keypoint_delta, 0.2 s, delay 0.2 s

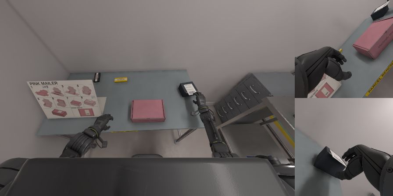R 379 656 446, 1 70 72, 1 -72 70, 44, tips 13 11 105, 18 68 105, 3 68 105, -10 68 102, -23 70 91. L -224 573 204, 6 96 27, -20 28 -94, 32, tips 13 -17 104, 18 -62 105, 3 -62 105, -11 -62 103, -23 -64 92. Base. Head 0 56. Camera 736, 0 83 56, 100 0 0

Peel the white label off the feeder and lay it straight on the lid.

R498500504502504496502498503t500499500i500500500m500500500r500500500l500501500 L500500499500501496502498505t500500500i500500500r499501500l500500500 B500500500
